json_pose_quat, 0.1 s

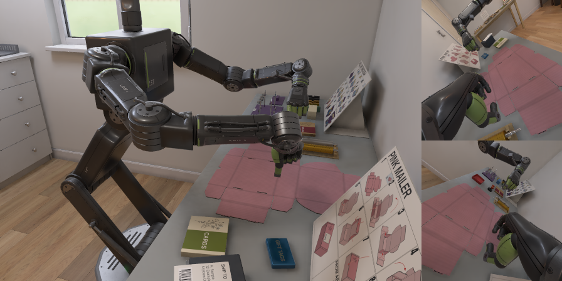R 557 -182 139, 0 14 -99, 1 99 14, 14, tips 17 27 106, 17 68 108, 6 44 74, -10 40 66, -22 39 60. L 553 185 139, -1 -14 -99, 0 99 -14, 15, tips 17 -26 106, 17 -68 108, 6 -44 75, -10 -40 66, -21 -39 60. Base. Camera 617 -973 590, -29 86 -42, 95 31 -1
{"right": {"position": [0.557, -0.182, 0.139], "rotation": [0.002, 0.007, 0.998, 0.069], "gripper": 0.014, "thumb": [0.017, 0.027, 0.106], "index": [0.017, 0.068, 0.108], "middle": [0.006, 0.044, 0.074], "ring": [-0.010, 0.040, 0.066], "little": [-0.022, 0.039, 0.060]}, "left": {"position": [0.553, 0.185, 0.139], "rotation": [0.004, -0.001, -0.998, 0.069], "gripper": 0.015, "thumb": [0.017, -0.026, 0.106], "index": [0.017, -0.068, 0.108], "middle": [0.006, -0.044, 0.075], "ring": [-0.010, -0.040, 0.066], "little": [-0.021, -0.039, 0.060]}, "base": [0.000, 0.000, 0.000]}

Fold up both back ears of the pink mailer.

{"right": {"position": [0.557, -0.180, 0.111], "thumb": [0.017, 0.026, 0.106], "index": [0.017, 0.067, 0.108], "middle": [0.007, 0.044, 0.075], "ring": [-0.010, 0.041, 0.066], "little": [-0.021, 0.039, 0.059]}, "left": {"position": [0.553, 0.184, 0.111], "thumb": [0.017, -0.025, 0.106], "index": [0.017, -0.067, 0.108], "middle": [0.006, -0.044, 0.074], "little": [-0.021, -0.039, 0.059]}}
